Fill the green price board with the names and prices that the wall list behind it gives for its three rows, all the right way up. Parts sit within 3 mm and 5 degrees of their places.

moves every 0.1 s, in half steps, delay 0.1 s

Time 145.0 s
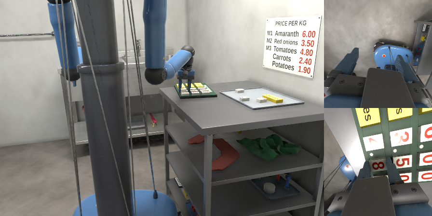C517 R529593622492598517600507507041e491552546 L373586652500600500600500495094e385551577

hold
hold
R500502500500500500510
R500502500500500500506
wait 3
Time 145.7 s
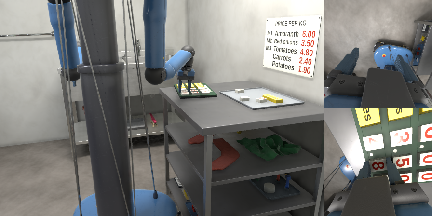C517 R529593622492598517600507507047e491552546 L373586652500600500600500495094e385551577

hold
R500498500
R500490500
R500480500
R498470500
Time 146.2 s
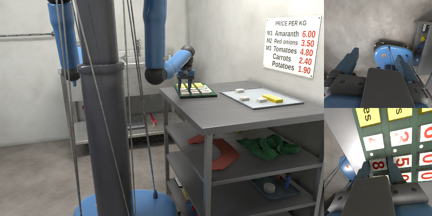C517 R529591622492598517600507507047e491552546 L373586652500600500600500495094e385551577

R492462502503500497500
R475452506508502492500
R457444508513502487540
R441442511518502481540
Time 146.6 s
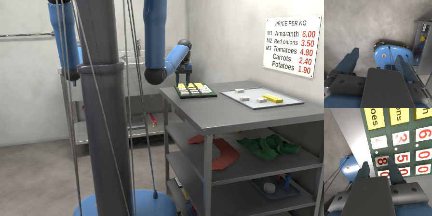C517 R525582623497598521600502506047e490552545 L373586652500600500600500495094e385551577

R439450512518502481540
R459466507513500487540
R481484504507500494537
R495496503
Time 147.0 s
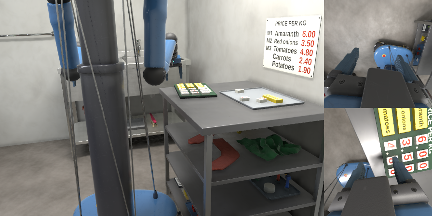C517 R514573624509594532599489505078e490551536 L372586652500600500600500495094e385551577

hold
hold
hold
hold
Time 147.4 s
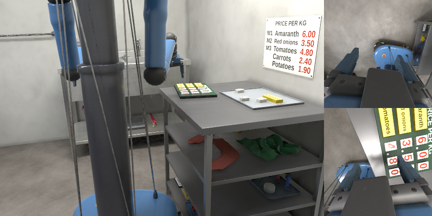C517 R514573625509594533599489505093e491550535 L373586652500600500600500495094e385551577

hold
hold
hold
hold
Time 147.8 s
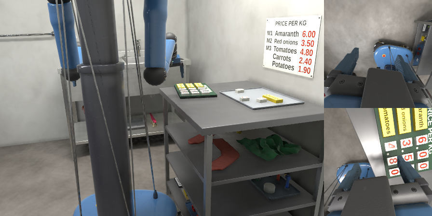C517 R514573625508594533599489505093e491550535 L373586652500600500600500495094e385551577

hold
hold
hold
hold
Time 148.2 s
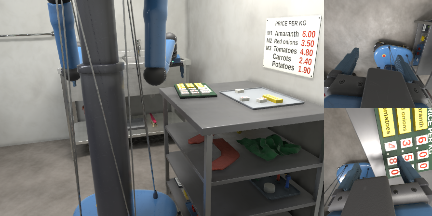C517 R514573625508594533599489505093e491550535 L373586652500600500600500495094e385551577

done
